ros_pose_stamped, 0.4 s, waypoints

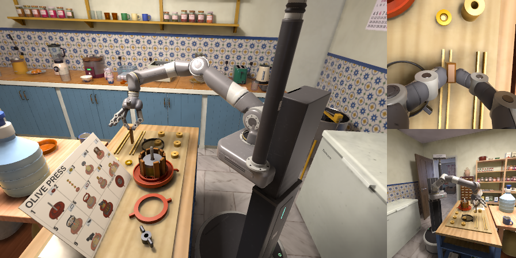R 658 366 185, -25 32 -91, 67 74 8, 6, tips 0 -17 175, 30 108 169, 0 13 178, -30 110 169. Base. Camera -356 738 758, 66 -56 -49, -63 -77 3
pose: {position: {x: 0.6585, y: 0.3661, z: 0.1845}, orientation: {x: -0.345, y: -0.916, z: -0.109, w: 0.175}}
gripper: {position: 0.0058}
thumb: {thumb_x: 0.0000, thumb_y: -0.0165, thumb_z: 0.1751}
index: {index_x: 0.0303, index_y: 0.1083, index_z: 0.1688}
middle: {middle_x: 0.0000, middle_y: 0.0126, middle_z: 0.1776}
ring: {ring_x: -0.0303, ring_y: 0.1096, ring_z: 0.1689}
base: {forward: 0.0000, left: 0.0000, turn_left: 0.000}

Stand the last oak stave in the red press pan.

pose: {position: {x: 0.5683, y: 0.3851, z: 0.2297}, orientation: {x: -0.149, y: -0.967, z: -0.066, w: 0.198}}
gripper: {position: 0.0000}
thumb: {thumb_x: 0.0000, thumb_y: -0.0020, thumb_z: 0.1694}
index: {index_x: 0.0303, index_y: 0.0960, index_z: 0.1757}
middle: {middle_x: 0.0000, middle_y: -0.0093, middle_z: 0.1668}
ring: {ring_x: -0.0303, ring_y: 0.0997, ring_z: 0.1745}
base: {forward: 0.0002, left: 0.0000, turn_left: 0.000}
